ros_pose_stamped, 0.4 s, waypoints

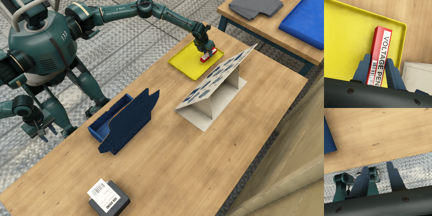R 374 -272 921, 15 0 -99, 0 -100 0, 35. L 561 658 819, 25 36 -90, 97 -8 24, 31. Base. Camera 997 -319 1873, -32 41 -85, 76 65 3
right_pose: {position: {x: 0.3738, y: -0.2720, z: 0.9210}, orientation: {x: -0.997, y: 0.002, z: -0.073, w: 0.000}}
right_gripper: {position: 0.0345}
left_pose: {position: {x: 0.5607, y: 0.6577, z: 0.8188}, orientation: {x: -0.702, y: -0.676, z: -0.220, w: 0.043}}
left_gripper: {position: 0.0307}
base: {forward: 0.0000, left: 0.0000, turn_left: 0.000}

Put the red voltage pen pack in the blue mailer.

right_pose: {position: {x: 0.3737, y: -0.2728, z: 0.9213}, orientation: {x: -0.997, y: 0.003, z: -0.075, w: 0.001}}
left_pose: {position: {x: 0.5498, y: 0.6083, z: 0.8954}, orientation: {x: -0.752, y: -0.619, z: -0.222, w: 0.040}}
left_gripper: {position: 0.0258}
base: {forward: -0.0001, left: -0.0003, turn_left: 0.000}
